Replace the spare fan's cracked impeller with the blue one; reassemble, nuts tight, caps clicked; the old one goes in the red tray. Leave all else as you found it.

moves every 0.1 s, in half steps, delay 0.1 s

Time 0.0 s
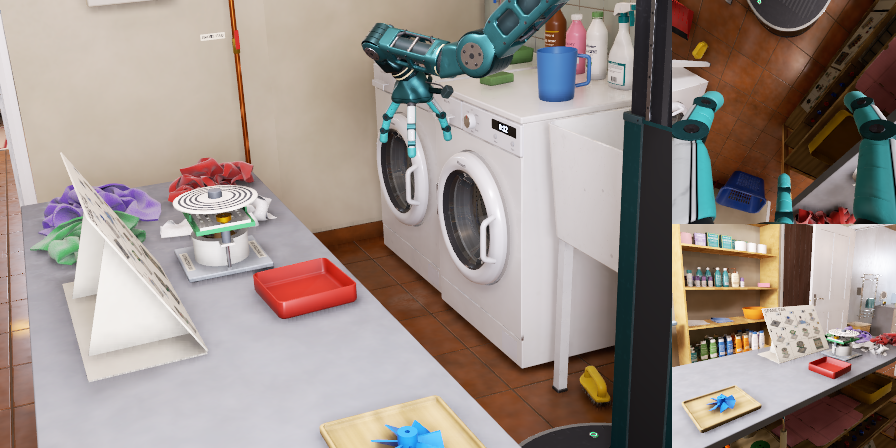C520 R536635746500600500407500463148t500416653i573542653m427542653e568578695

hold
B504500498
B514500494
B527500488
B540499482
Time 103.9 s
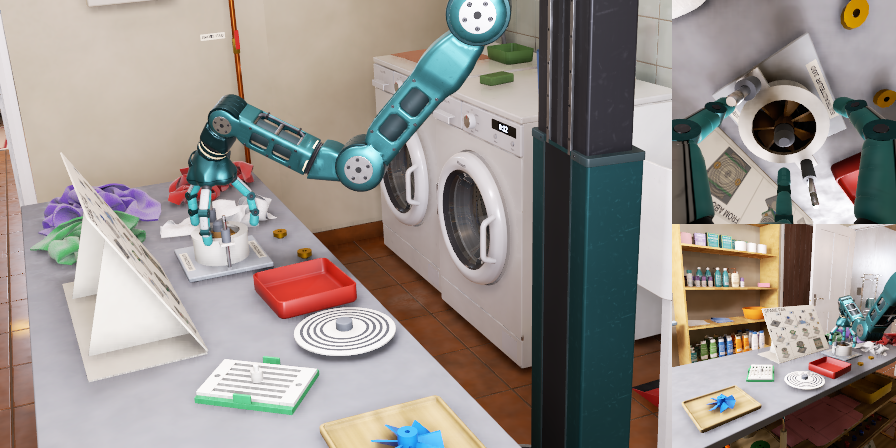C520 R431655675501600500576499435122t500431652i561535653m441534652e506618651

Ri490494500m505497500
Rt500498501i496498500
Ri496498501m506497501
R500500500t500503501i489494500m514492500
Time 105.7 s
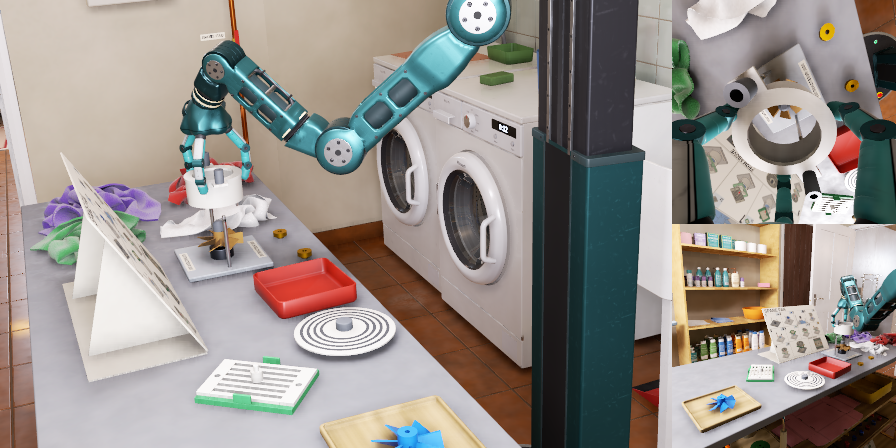C520 R431622674500600500576500435105t500438653i553531653m449529652e494607653

R517470429
R522494408
R526504398500498500500
R527508393m520490499
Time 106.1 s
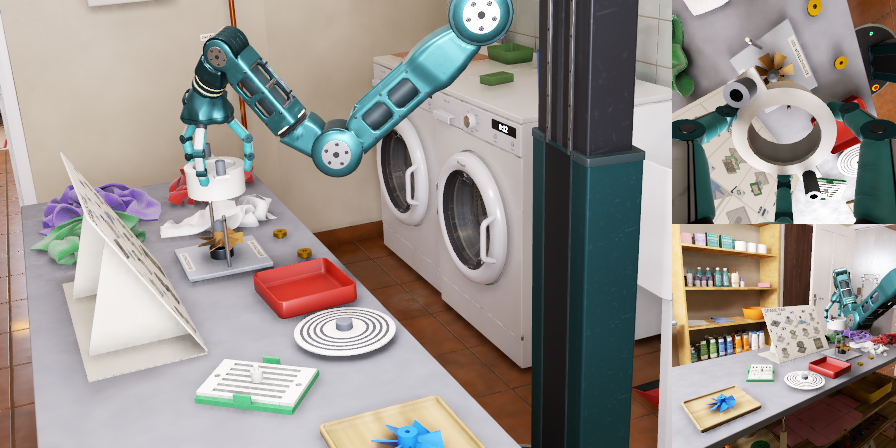C520 R436619655499600500576501435105t500438653i553531653m449529652e495609642

R526508392500496497500m520490499
R524508394500492497500m520490499
R526510395498488499500m520490498
R526510395500482500500m520490498
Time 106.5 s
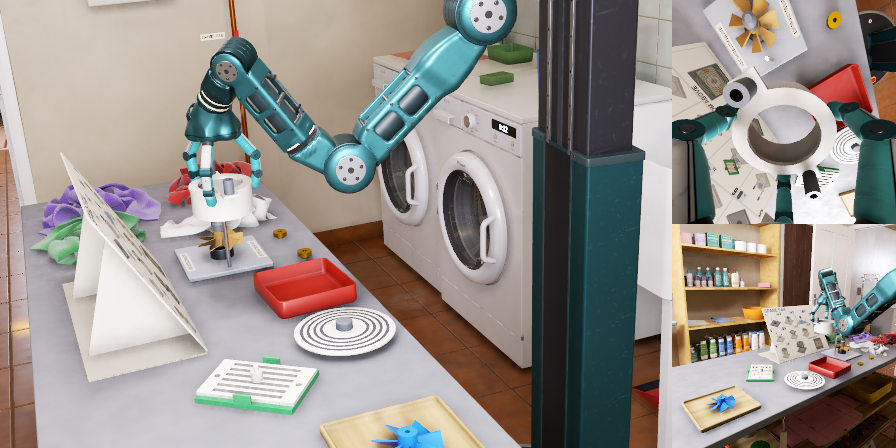C520 R441621632500600500580500440105t500438653i553531653m450529652e499612629

R527508396500474500500m520490498
R525506405498468499500m520491498
R521506415498464499500m520491498
R520506416498464499500m520491498
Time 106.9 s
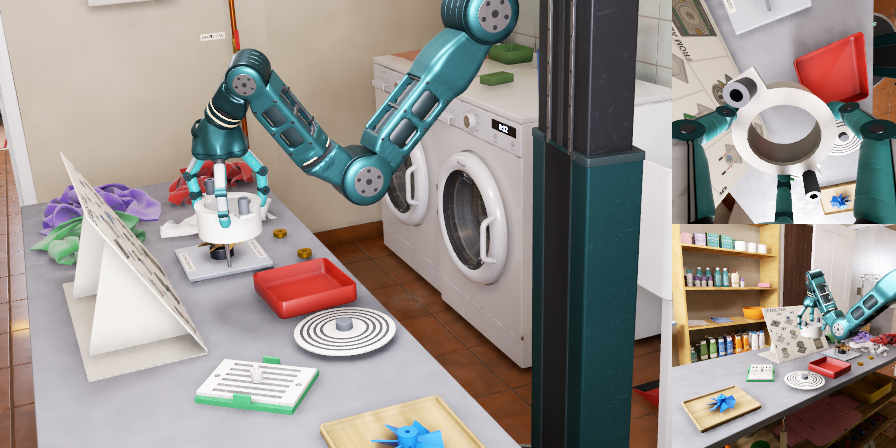C520 R446622611500600501591500459105t500438653i553531653m450529652e504614619

R521506415500468500500m520491498
R519508421499490502500m520491498
R517508432497512500500m520491498
R511508451498528499500m520491498
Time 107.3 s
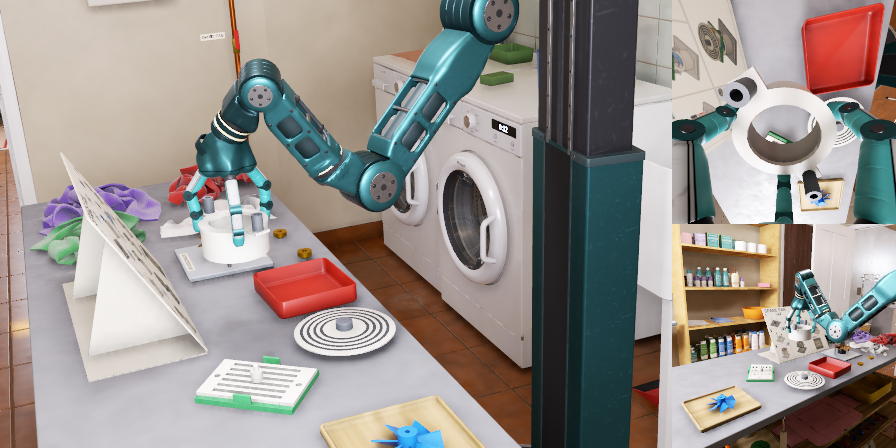C520 R451624594500600500595500467105t500438653i553531653m450529652e507614611

R506512468500536500500m520491498
R504520480500538500500m520491498
R505530486500536500500m520491498
R504554490500524500500m520491498
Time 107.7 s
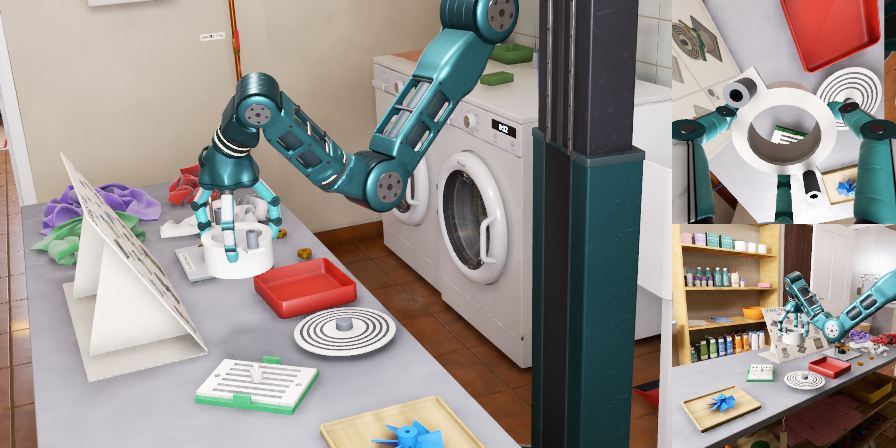C520 R452629588500600500582500443105t500438653i553531653m450529652e509612607

R502580494500512500500m520491498
R501598498m520491498
R500602500m520492498
R500590500m520492498
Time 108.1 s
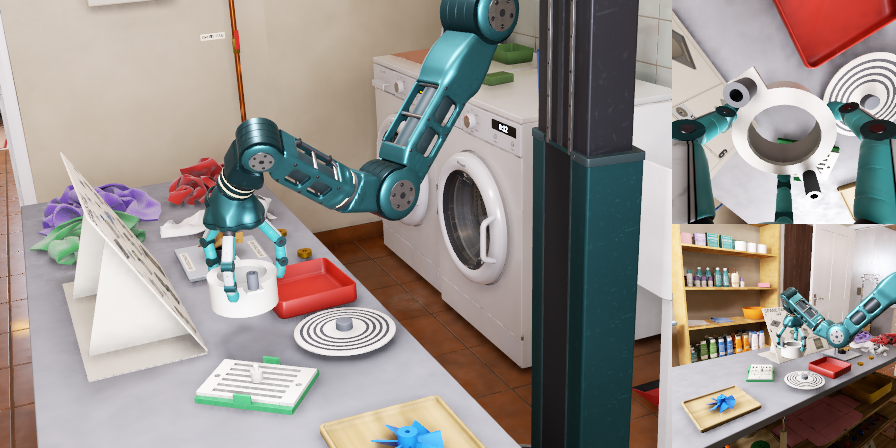C520 R452649588501600500579500438105t500438653i553531653m450529652e515619611

R500568500m520492498
R500544500m520492498
R502524501m521492498
Rm521492498
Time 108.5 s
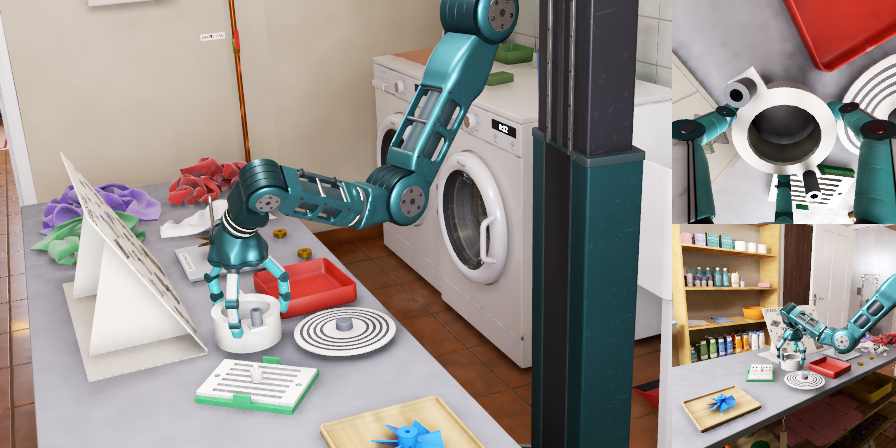C520 R452660587500600500579500439105t500438653i553531653m450529652e517621613

R502502501m521492498
Rm520492498
Rm521492498
Rt500508500i485491500m516494499
R500500500t500503500i495497500m505498500
Rt500499500i501500500m499500500
R500498500t500499500i501501500
R500496500t500498500i501501500m499501500
R500484500t500498500i502501500m499501500
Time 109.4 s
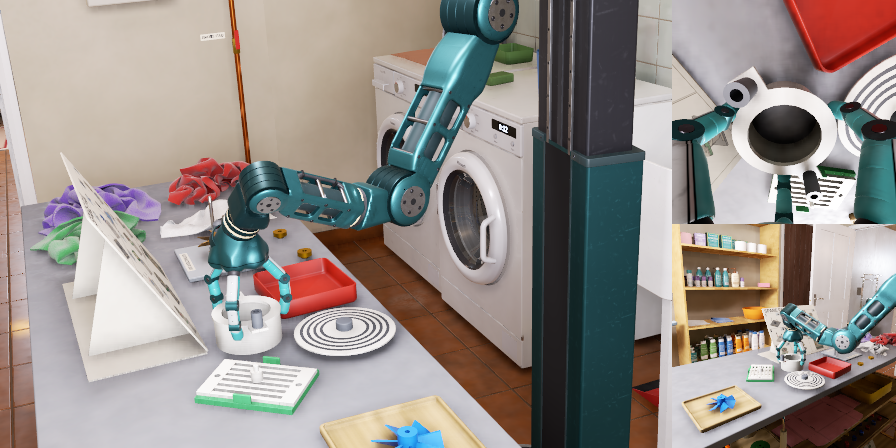C520 R452660588501600500579500439109t500436653i555532652m448530652e517621613

R500464500t500495500i505503500m494504500
R500434500t500494500i506503500m492505500
R499414507500502500500t500496500
R493422529t500499500i501500500m497502500
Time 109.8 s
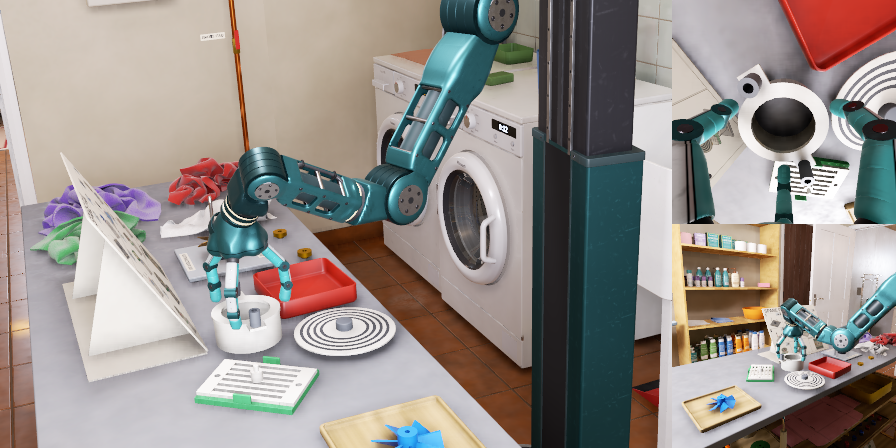C520 R452649588500600500579500439121t500431653i560535653m442534652e514618611

R485442553t500508500i497499500m503498500
R480464581t500513500i492496500m509495500
R475478601500502500500t500512499i490494500m511494500
R473484609i490494500m511494500
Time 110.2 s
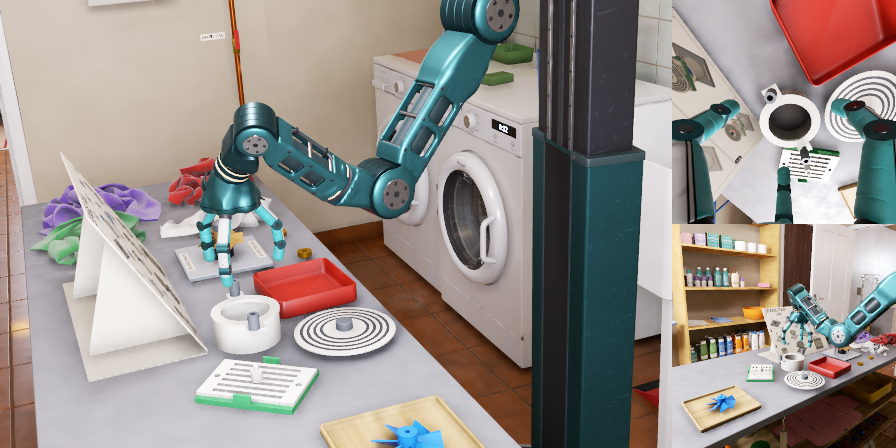C520 R449638601500600500578500438110t500440653i556533652m445532652e510618617

R474486608t500503500i490494500m511494500
R474486605501502498500t500502500i490494500m511494500
R473486607t500504500i490494500m511494500
R473484607502502501500t500507500i490494500m510494500
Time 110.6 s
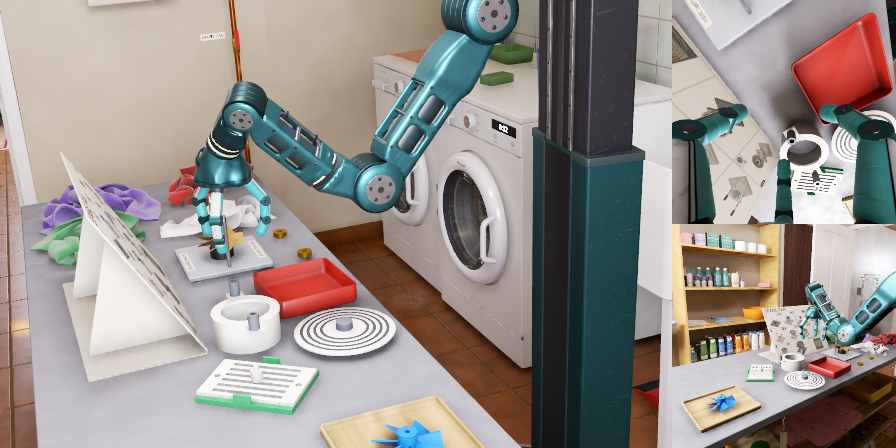C520 R443635625501600500577499437087t500445652i544526652m458524652e506618628

R474484608t500508500i490494500m510494500
R473484607500502500500t500512500i490494500m510494500
R473486607500502500500t500512500i490494500m510494500
R473486607502502501500t500512500i489494500m509495500
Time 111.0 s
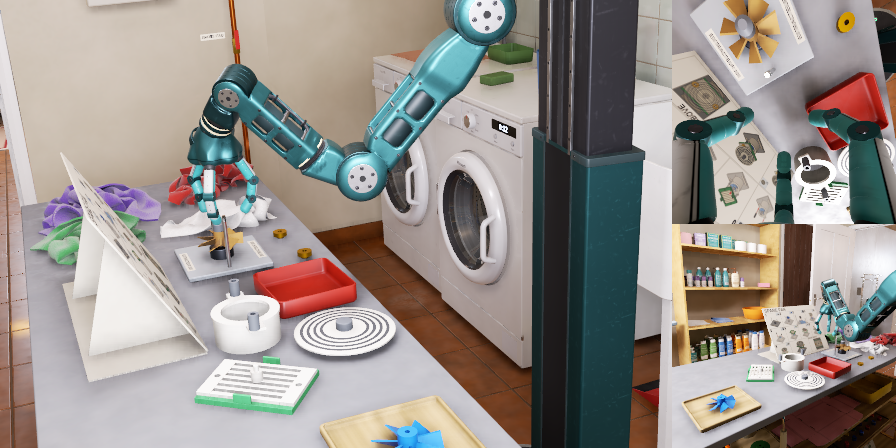C520 R437631649501600500577499436062t500456652i533519653m469518652e501615640

R474486605502502501500t500512500i494497500m504498500
R478496595t500512500i495497500m504498500
R481510579t500502499i497498499m503498499
R489524549t500504498i490494497m510494497
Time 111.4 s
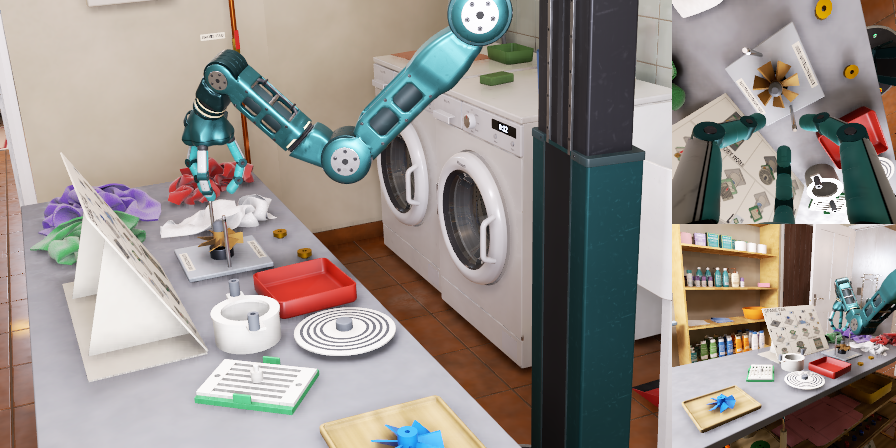C520 R432630671501600500576499435041t500471652i525514653m476514652e498611651

R494534522502502501500t500501500i499500500m501500500
R499528504t500507499i495497498m505497498
R500516500t500511498i491495496m509495496
R500508500t500501501i502501501m497502501
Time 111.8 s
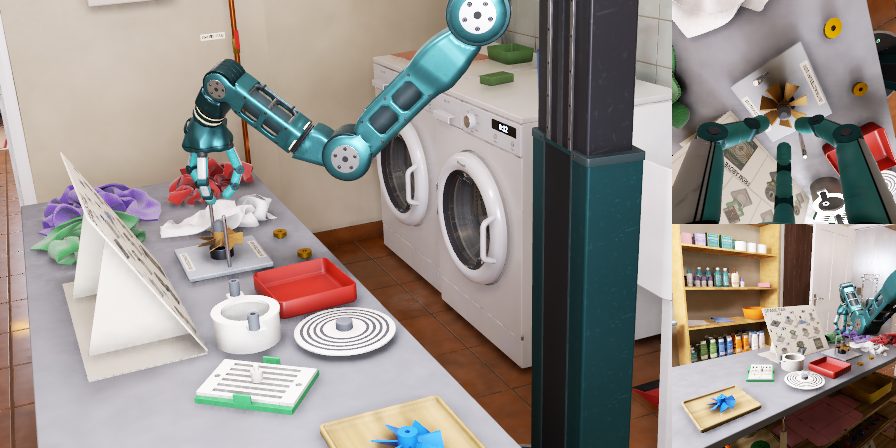C520 R431636675500600500575500434031t500474651i520511651m481511651e499612652

R500506500
hold
hold
hold
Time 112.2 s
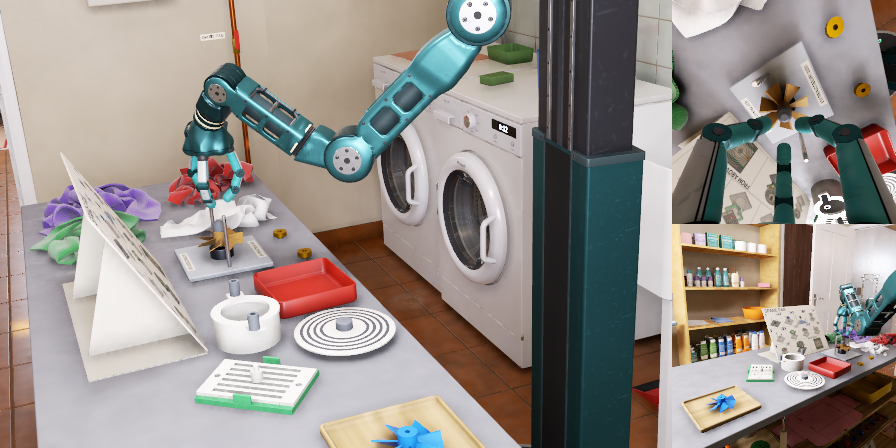C520 R431637675500600500575500434035t500474652i522513652m478513652e500613652

hold
hold
R502514501
R500530500
R501548498
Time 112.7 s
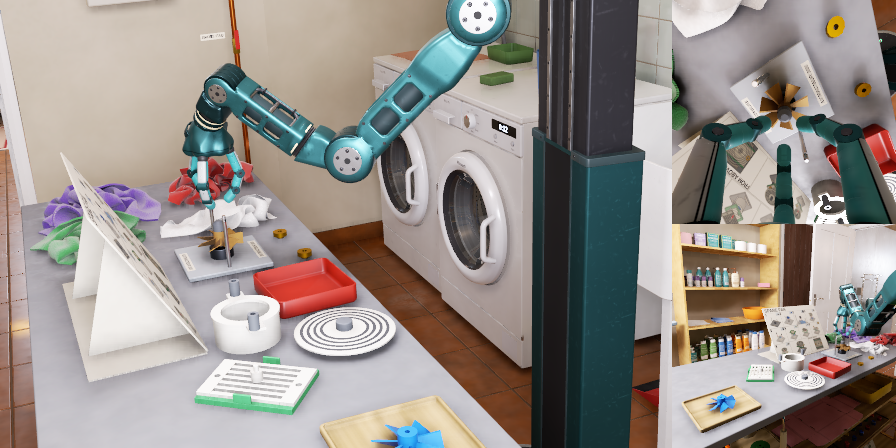C520 R431639675500600500575500434036t500474653i522513652m478513652e501614652

R501556498t500503500i498499500m502499500
R501548498t500509500i493496500m507496500
R500530500t500512500i490494500m510494500
Rt500506500i493496500m507496500
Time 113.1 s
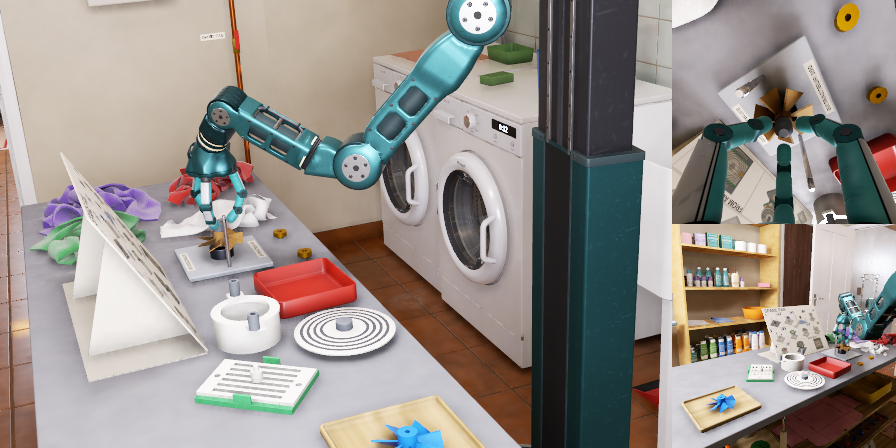C520 R431649675500600500575500434027t500479653i519511652m481511652e504617651

Rt500505498i494496497m506497497
R500502500t500512493i485491490m514492491
Rt500518490i479488485m520488486
Rt500514492i484490489m516491490
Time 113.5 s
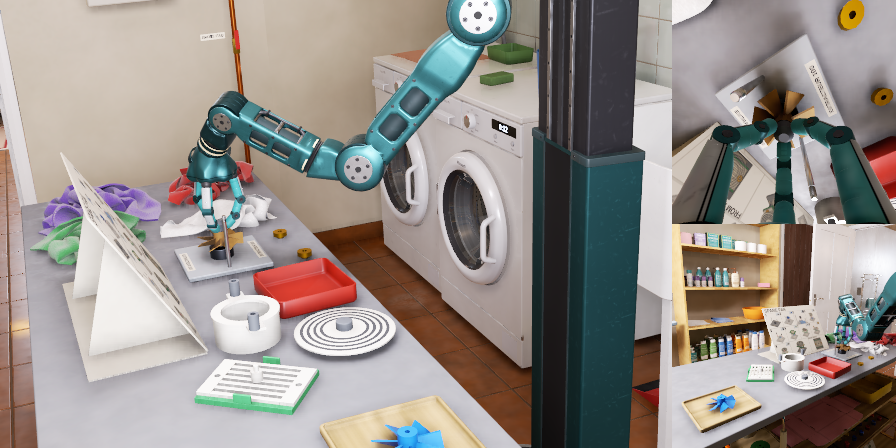C520 R431650675500600500575500434019t500483652i515509652m485509651e504617651

Rt500513493i484491490m515491491
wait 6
R500450500
R500410500
R500430500t500515492i482489489m517490489
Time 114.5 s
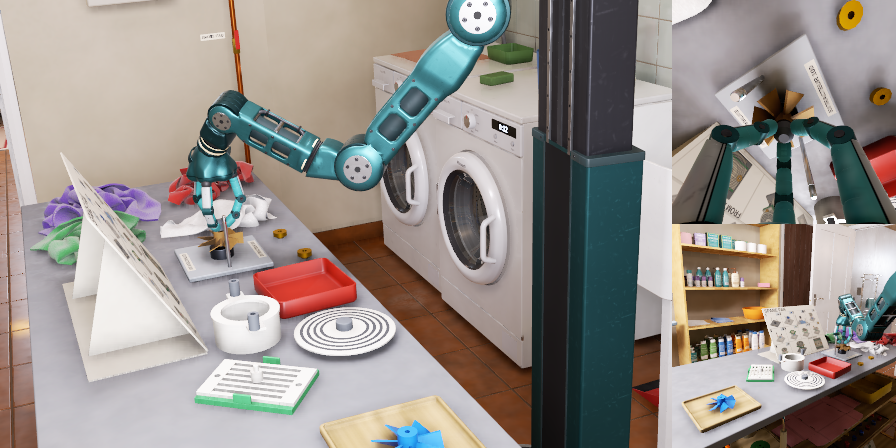C520 R431643675500600501575501434019t500483652i515509651m485509651e501614652

R501478498t500517491i480488487m520488487
Rt500515492i482489489m518489489
Rt500513494i485490491m514491491
Ri485490491m514491491
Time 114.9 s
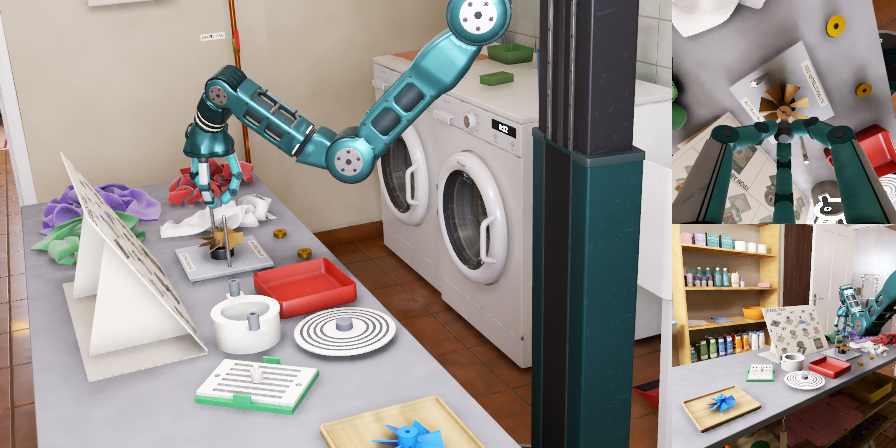C520 R431638675500600500575500434018t500483651i515509651m485509651e500613652

Ri485490491m514491491
R502492501i485490491m515491491
R506482502
R523480507500502500500
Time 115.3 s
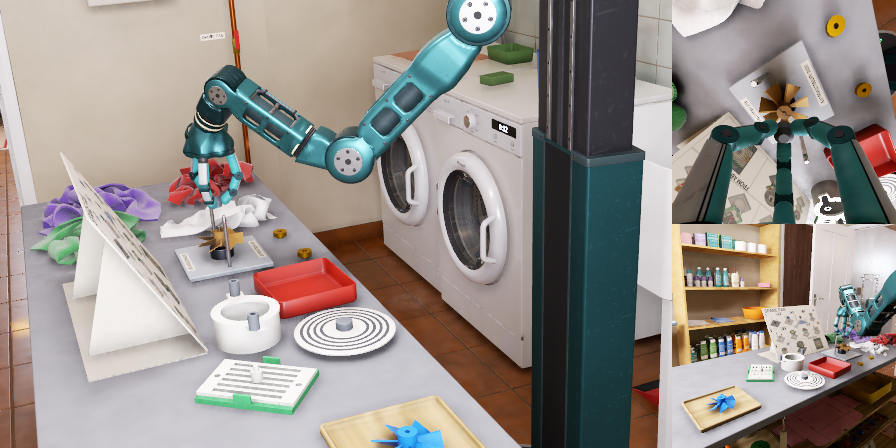C520 R431637675500600500575500434019t500483652i515509651m485509651e500613652

R548490512498506499500
R566512518498508499500
R575540523500508500500t500514493i484489490m516490491
R574562522500508500500t500516492i481488488m518489489
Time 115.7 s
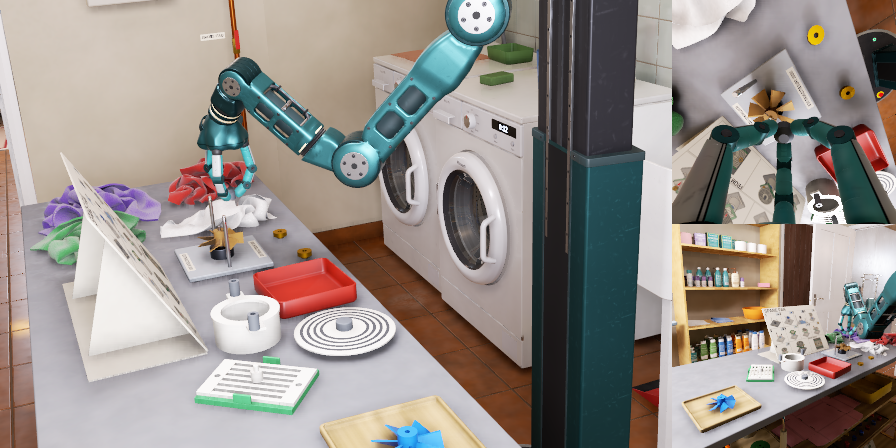C520 R442637678500600500572500431019t500483652i515509651m485509651e509620653

R568574520500508500500t500515492i483489489m516490490
R561580519501506498500t500513494i485490492m514491492
R556582518501506498500i485490492m514491492
R548578512i485490492m514491492
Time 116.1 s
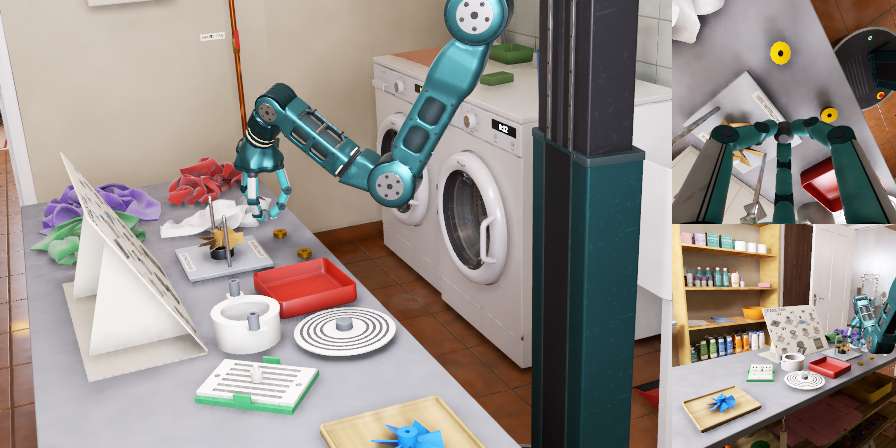C520 R457653683500600500569500427019t500483652i515509651m485509651e525629651

R535566509500504500500i485490491m514491492
R520550504i485489491m514491492
R509532502i485489491m514491492
R502516501i485489491m514491492
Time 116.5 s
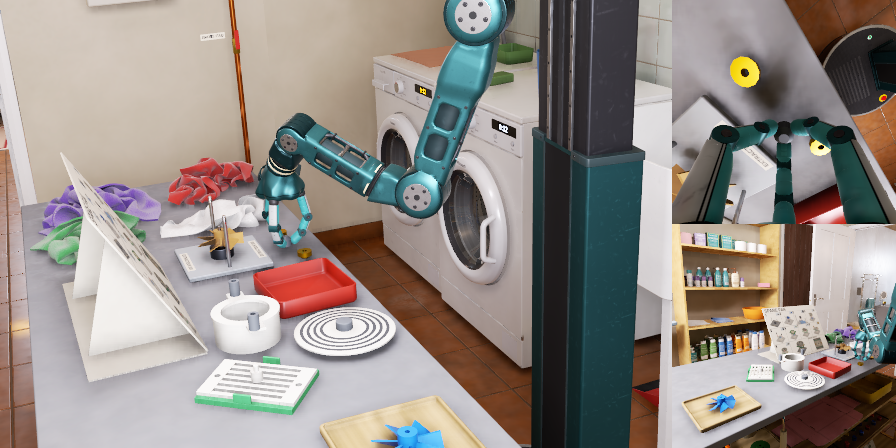C520 R463666684500600500567500426019t500483652i515509651m485509651e533632650

Ri485489491m514490492
Ri485489491m514490492
Ri485489491m514490492
R500502500i485489491m514490492
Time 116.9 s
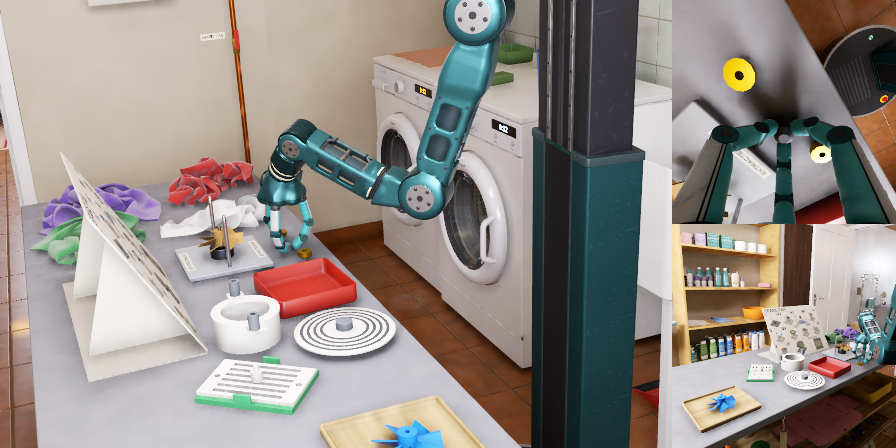C520 R463667684500600500567500426019t500483652i515509651m485509651e533632650

R500500500t500507497i492494496m507495496
R500498500t500499500i499500500m501500500
R500496500i501500500m499500500
Rt500499500i501501500m499501500
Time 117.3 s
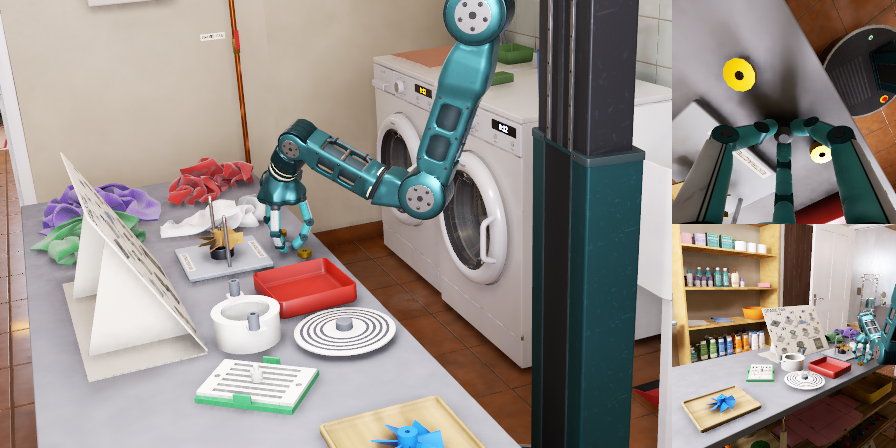C520 R463667684500600500567500426021t500481652i516509652m484509651e533632650

R500492500t500498500i502501500m498501500
R500480500t500497500i502501500m498501500
R496458499t500496500i503502500m497502500
R490434496
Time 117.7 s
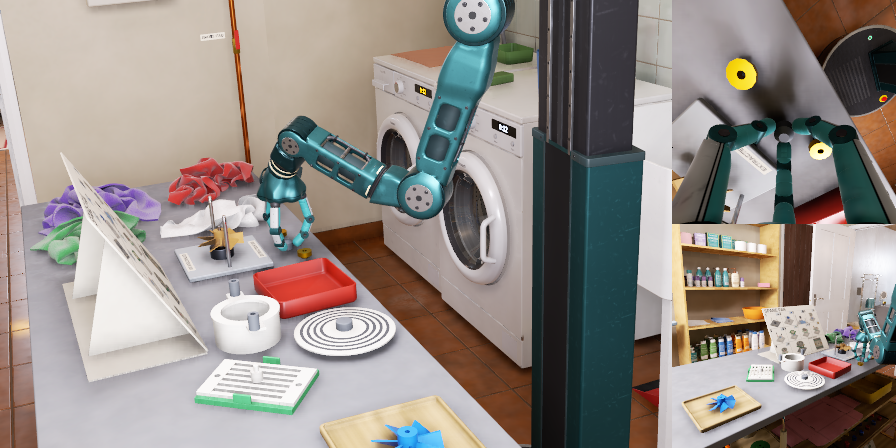C520 R463664685500600500567500426026t500479652i518510652m482510651e531632650

R473422492500498500500t500495500i504503500m496502500
R451424486500494500500i504502500m496502501
R432430480498492499500
R425436477498492499500
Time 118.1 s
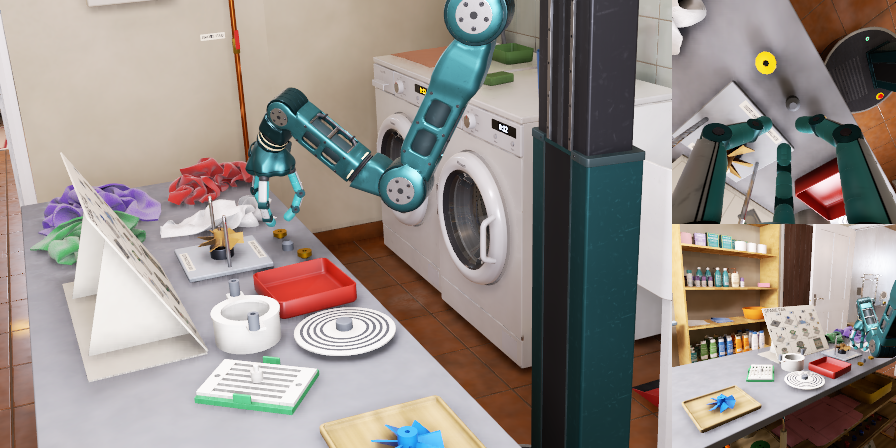C520 R456648682500600500569500428035t500474652i522513652m478513652e518625653

R422438477500492500500
R423438478500492500500
R432448480500492500500
R444466482500492500500
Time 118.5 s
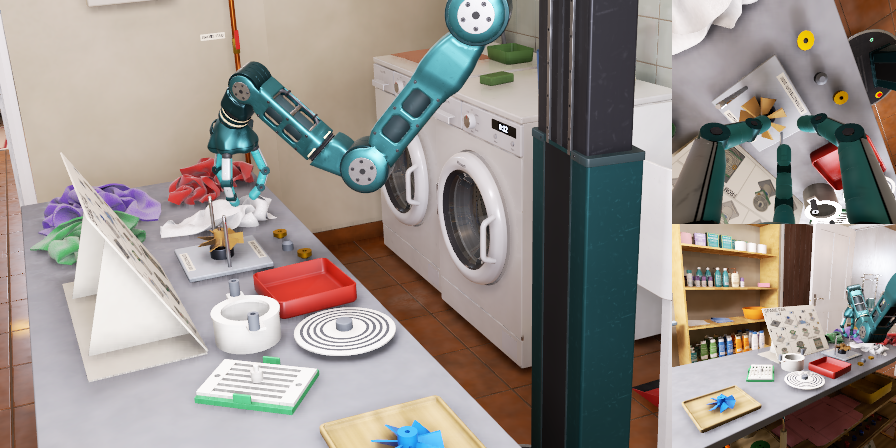C520 R439634677501600500573500432037t500473652i523513652m477513652e502614653

R460492488
R477516493500498503500
R491526498
R498520499
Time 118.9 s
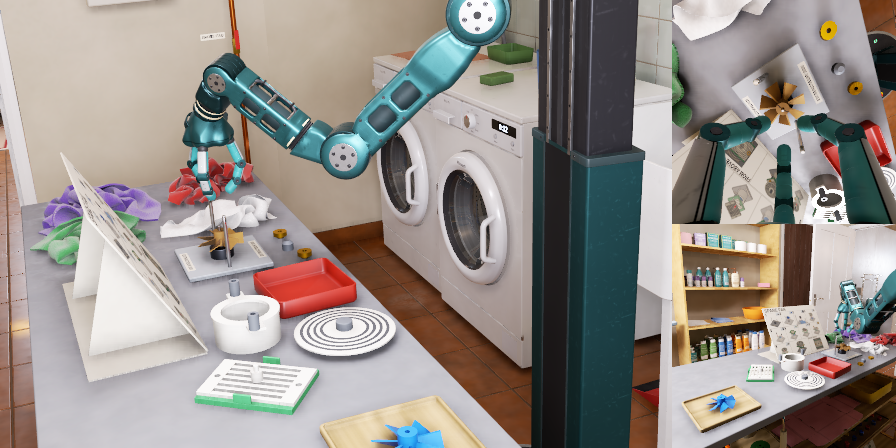C520 R431634675500600500575500434037t500473652i523513652m477513652e499612652

R500512500
R500508500
hold
R500502500
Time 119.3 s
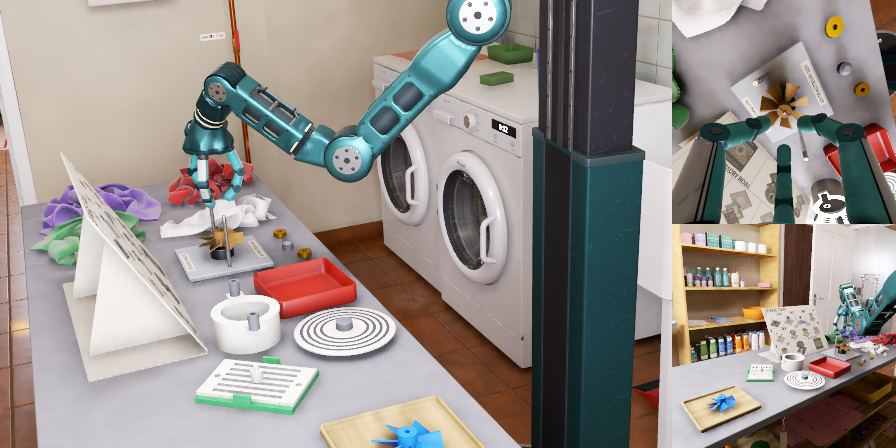C520 R431637675500600500575500434037t500473652i523513652m477513652e500613652

hold
hold
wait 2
R500510500
R502522501
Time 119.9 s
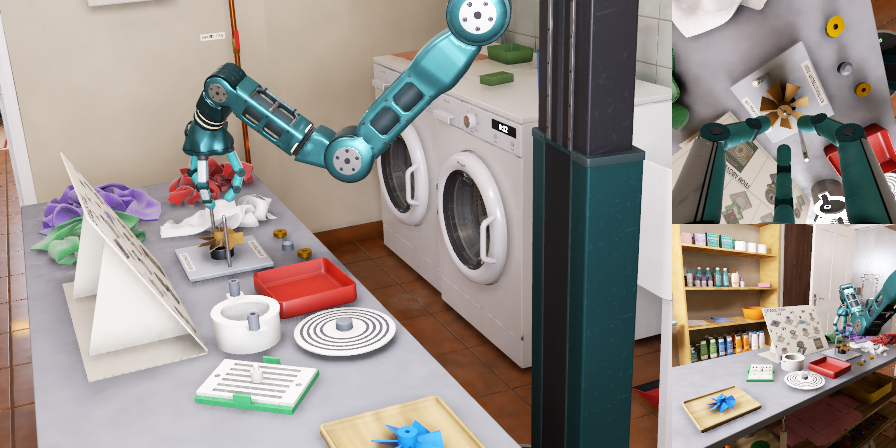C520 R431637675500600500575500434037t500473652i523513652m477513652e500613652

R503540500
R501554498
R500558500
R500550500t500502500i498499500m502499500
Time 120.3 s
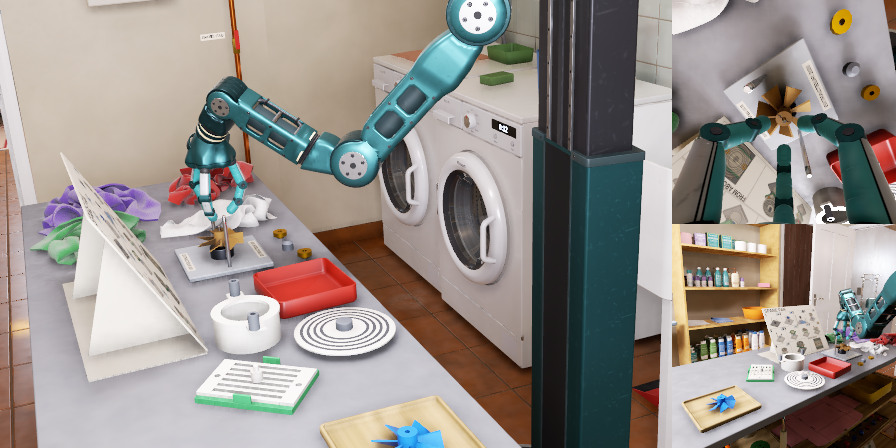C520 R431647675500600500575500434037t500473652i523513652m477513652e504616651

R500536500500500500500t500507500i494496500m507496500
R500520500t500511500i490495500m510494500
R500508500t500511500i490494500m510494500
Rt500502500i497498499m504498499
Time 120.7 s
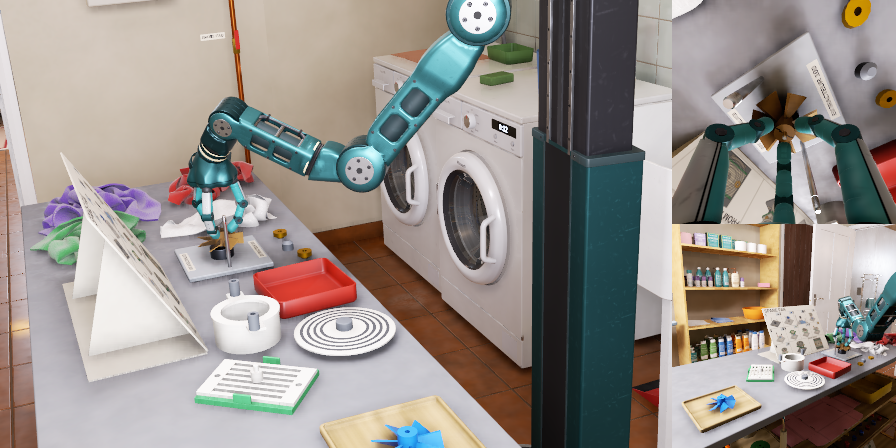C520 R431653675500600500575500434023t500481652i518510652m483510653e505618651

Rt500504497i492495495m508495495
Rt500509494i486492491m514492490
R500502500t500511494i485491491m515491490
hold
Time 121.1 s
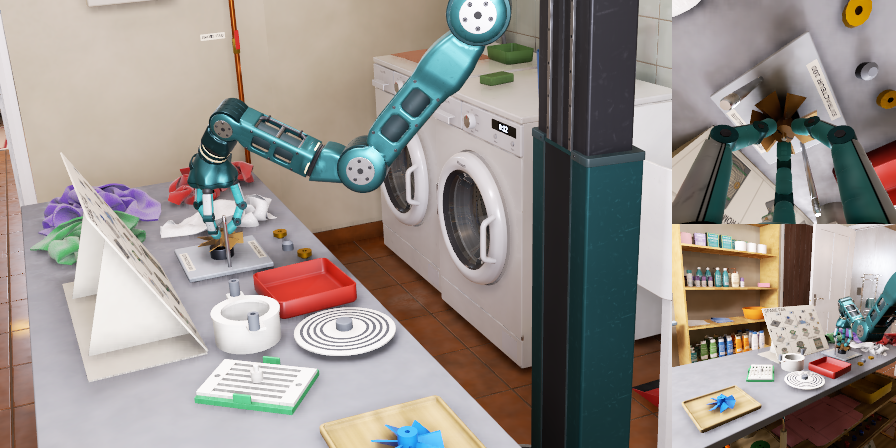C520 R431654675500600500575500434020t500482651i516509652m485509652e505618651

Ri487492492m514492492
hold
R500496500
R500484500
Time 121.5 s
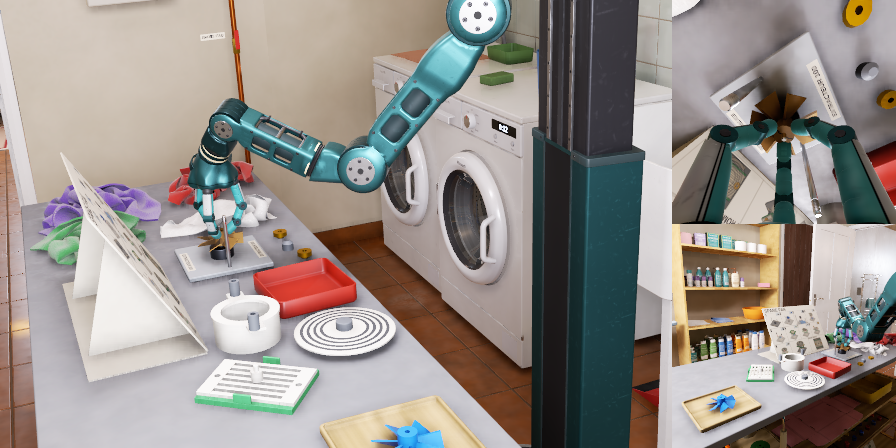C520 R431653675500600500575500434020t500482651i516509651m485509651e505618651

R500466500
R500438500
R500414500
R501410498
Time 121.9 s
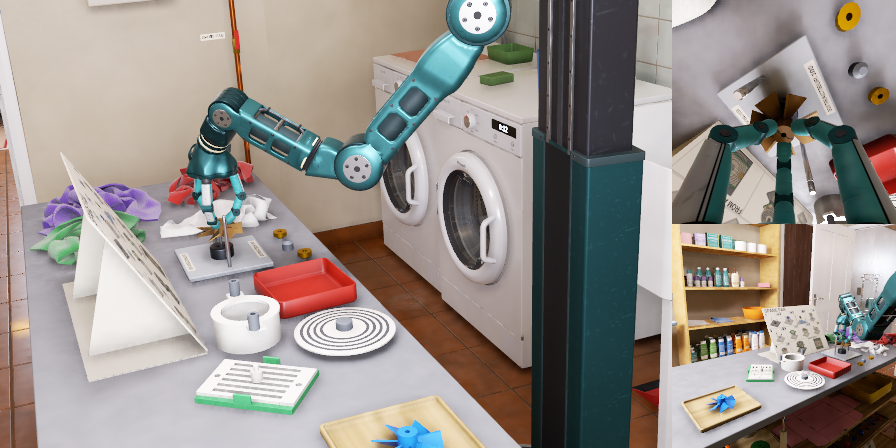C520 R431643675500600500575500434020t500482651i516509651m485509651e502614652

R504420495
R513450485498498499500
R528480468498496499500
R547498446501494498500
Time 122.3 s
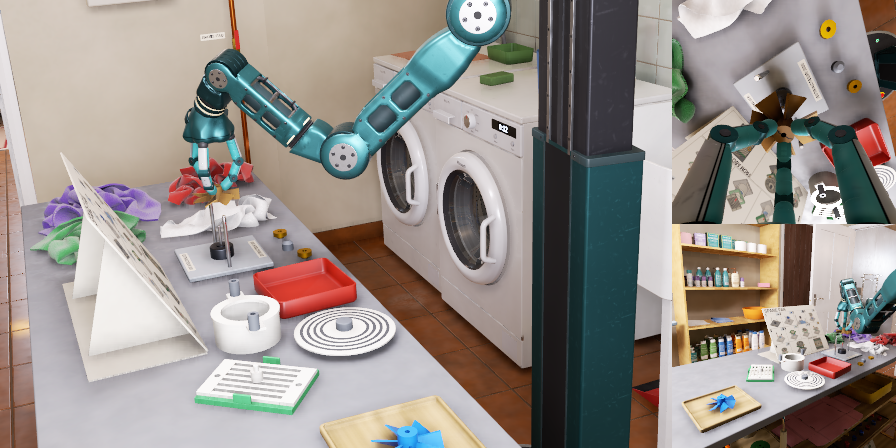C520 R433629673500600500576500435020t500482651i516509651m485509651e499612651

R563502428501492498500
R571506419500490500500
R574510419498490499500
R573522420500492497500
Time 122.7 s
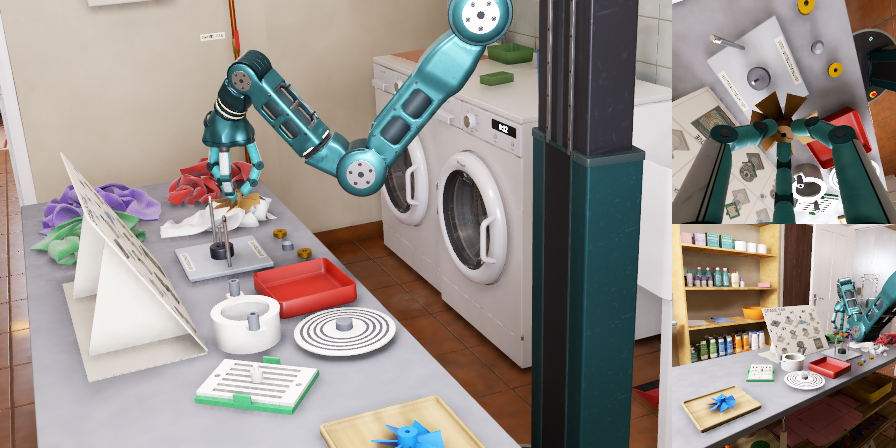C520 R447630657499600501580501440020t500482651i516509651m485509651e509621643

R569534422500492497500
R566544425498492499500
R565550426498492499500
R564550431498492499500
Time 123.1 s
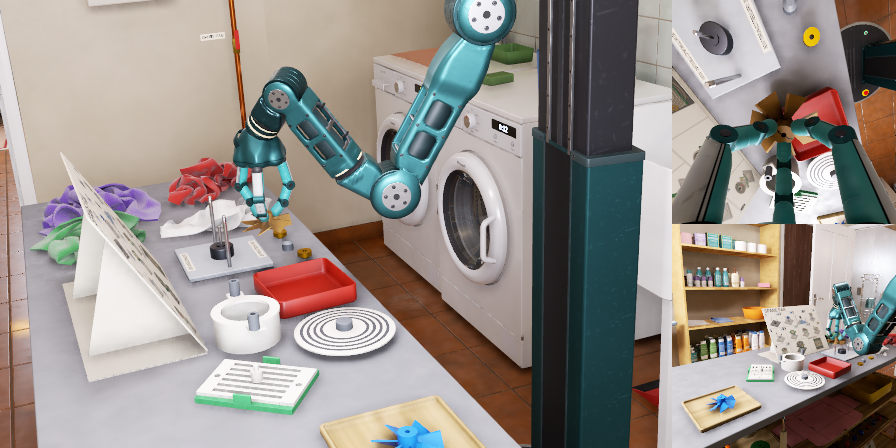C520 R462638640500600500583501445020t500482651i516509651m485509651e524629635

R560548435498492499500
R545542452498494499500
R528534468500496500500
R515522483
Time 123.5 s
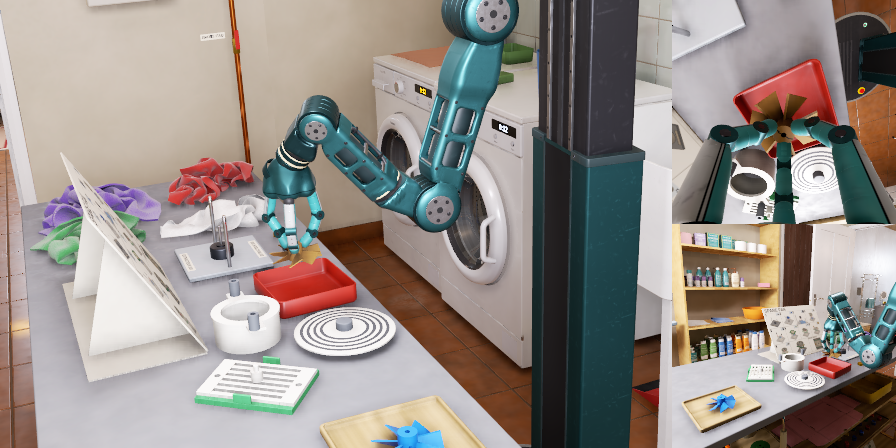C520 R473648628500600500586500449020t500482651i516509651m485509651e537633634

R505514494
R501508498498500499500i487492494m513491493
R500504500
R500502500
